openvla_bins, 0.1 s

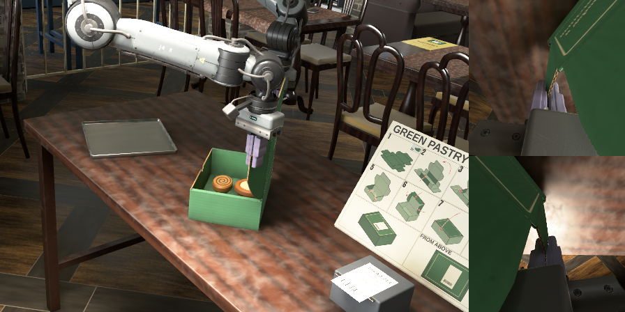R 45 9 1300, -10 90 43, 77 35 -54, 6. L 103 -125 1597, -10 90 43, -94 5 -34, 7. Base. Camera 1545, 9 -90 -43

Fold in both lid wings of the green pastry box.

124 126 131 126 148 135 10 124 128 126 130 110 119 15 128 128 128
